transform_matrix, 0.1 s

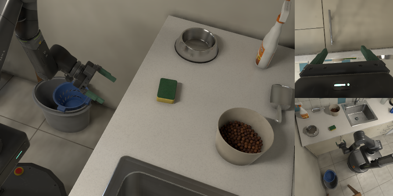R 342 410 872, 89 3 -45, -3 100 0, 110. Camera 712 -329 1804, -17 62 -76, 94 34 7
matrix: -0.454 -0.032 0.890 0.342 -0.014 0.999 0.028 0.410 -0.891 0.000 -0.454 0.872; gripper: 0.110

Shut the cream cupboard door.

done
